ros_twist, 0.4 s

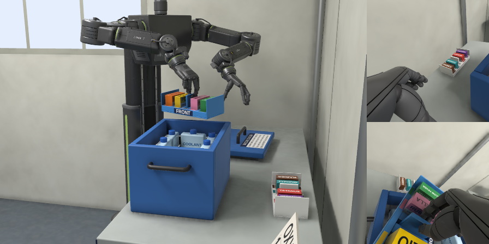R 559 -259 335, 0 10 -100, 100 1 0, 3, tips 11 31 105, 20 45 105, 8 46 105, -9 36 47, -18 36 42. L 552 -20 282, 10 -34 -93, -96 -28 0, 81, tips 13 11 103, 18 -90 104, 3 -90 105, -10 -90 102, -24 -88 86. Base. Camera 1651 -1258 580, -73 64 -23, 66 75 0

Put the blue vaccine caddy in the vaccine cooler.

right_twist: {linear: {x: 0.053, y: -0.073, z: 0.003}, angular: {x: 0.00, y: -0.01, z: -0.65}}
right_gripper: {position: 0.000}
right_thumb: {thumb_x: -0.001, thumb_y: 0.000, thumb_z: -0.002}
right_index: {index_x: 0.000, index_y: 0.000, index_z: 0.000}
right_middle: {middle_x: 0.000, middle_y: 0.002, middle_z: 0.002}
right_ring: {ring_x: 0.000, ring_y: 0.000, ring_z: 0.000}
right_little: {little_x: 0.000, little_y: 0.000, little_z: 0.000}
left_twist: {linear: {x: 0.000, y: 0.000, z: 0.000}, angular: {x: 0.00, y: 0.00, z: 0.00}}
left_gripper: {position: 0.081}
left_thumb: {thumb_x: 0.000, thumb_y: 0.000, thumb_z: 0.000}
left_index: {index_x: 0.000, index_y: 0.000, index_z: 0.000}
left_middle: {middle_x: 0.000, middle_y: 0.000, middle_z: 0.000}
left_ring: {ring_x: 0.000, ring_y: 0.000, ring_z: 0.000}
left_little: {little_x: 0.000, little_y: 0.000, little_z: 0.000}
cmd_vel: {linear: {x: 0.000, y: 0.000}, angular: {z: 0.000}}
